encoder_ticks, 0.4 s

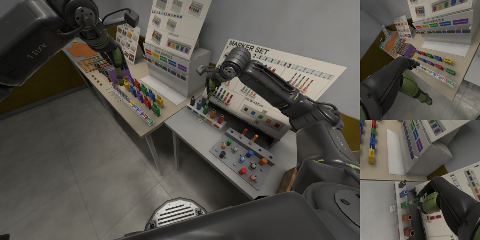R joints 68 52 -51 109 52 -90 49, 534 -257 170, 2 -1 -100, 100 -8 3, 1, tips 16 34 124, 16 55 126, 7 46 63, -10 43 56, -22 42 51. L joints 100 28 -70 90 -114 96 -123, 555 98 300, 0 0 -100, -100 0 0, 96, tips 15 12 123, 21 -106 124, 4 -106 125, -13 -107 122, -28 -104 102. Torso joints 377. Base. Camera 100 -18 523, 64 -14 -75, -21 -98 0
2821,2637,1462,3290,2638,1022,2609,1,16,34,124,16,55,126,7,46,63,-10,43,56,-22,42,51,3189,2363,1249,3077,755,3143,651,96,15,12,123,21,-106,124,4,-106,125,-13,-107,122,-28,-104,102,377,0,0,2048

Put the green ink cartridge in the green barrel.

2771,2646,1450,3299,2603,1066,2623,0,18,48,120,18,42,121,7,45,63,-10,43,55,-21,41,51,3189,2363,1249,3077,755,3143,651,96,15,12,123,21,-106,124,4,-106,125,-13,-107,122,-28,-104,102,377,0,0,2048
